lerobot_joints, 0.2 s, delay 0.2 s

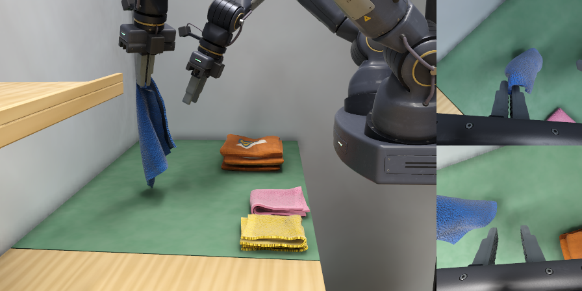R joints -1 47 36 97 104 -58 -92, 541 -46 1018, 42 -6 -91, -23 -97 -4, 32. L joints 6 45 29 70 -33 62 -22, 619 105 1082, 22 -24 -95, -74 -67 0, 3. Torso joints 584. Base. Camera 336 1107 1192, 11 -96 -25, -99 -11 -2
{"right_j1.pos": -0.7, "right_j2.pos": 46.6, "right_j3.pos": 36.3, "right_j4.pos": 97.5, "right_j5.pos": 103.6, "right_j6.pos": -58.3, "right_j7.pos": -92.4, "right_grip.pos": 29, "left_j1.pos": 5.5, "left_j2.pos": 45.0, "left_j3.pos": 29.3, "left_j4.pos": 69.6, "left_j5.pos": -33.0, "left_j6.pos": 61.5, "left_j7.pos": -21.8, "left_grip.pos": 2, "t1.pos": 583.9, "forward.pos": 0.0, "left.pos": 0.0, "turn_left.pos": 0.0}

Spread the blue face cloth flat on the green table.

{"right_j1.pos": -3.5, "right_j2.pos": 45.0, "right_j3.pos": 33.6, "right_j4.pos": 108.6, "right_j5.pos": 91.6, "right_j6.pos": -53.7, "right_j7.pos": -82.1, "right_grip.pos": 29, "left_j1.pos": 1.6, "left_j2.pos": 43.7, "left_j3.pos": 24.9, "left_j4.pos": 67.7, "left_j5.pos": -33.7, "left_j6.pos": 65.5, "left_j7.pos": -10.7, "left_grip.pos": 0, "t1.pos": 583.9, "forward.pos": 0.0, "left.pos": 0.0, "turn_left.pos": 0.0}
